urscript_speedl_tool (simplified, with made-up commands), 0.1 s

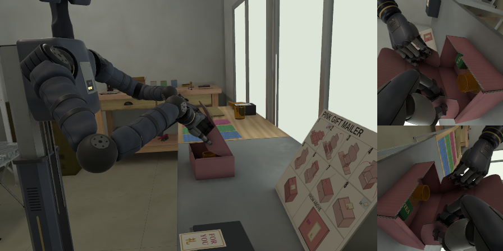R 57 303 1035, 65 76 7, -7 -3 100, 0, tips 15 41 123, 21 56 124, 4 56 124, -12 54 122, -28 87 110. L 38 305 1215, 65 76 7, -15 4 99, 0, tips 15 -41 122, 21 -56 124, 4 -56 124, -13 -54 122, -28 -77 109. Base. Camera 442, -1 22 97, 100 6 0

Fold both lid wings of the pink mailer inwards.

right: speedl(in_tool([0.071, -0.004, 0.023, -0.05, -0.68, 0.03]), a=5)
right: rq_move(255)
right: set_thumb([0.000, 0.011, -0.005])
right: set_index([0.000, 0.000, 0.000])
right: set_middle([0.000, 0.000, 0.000])
right: set_ring([0.000, 0.000, 0.000])
right: set_little([0.000, 0.000, 0.000])
left: speedl(in_tool([0.072, 0.003, 0.023, 0.04, -0.69, 0.01]), a=5)
left: rq_move(254)
left: set_thumb([0.005, -0.013, -0.011])
left: set_index([0.001, 0.016, -0.010])
left: set_middle([0.000, 0.012, -0.010])
left: set_ring([0.000, 0.000, 0.000])
left: set_little([0.000, 0.000, 0.000])
set_base([0.000, 0.000, 0.00])
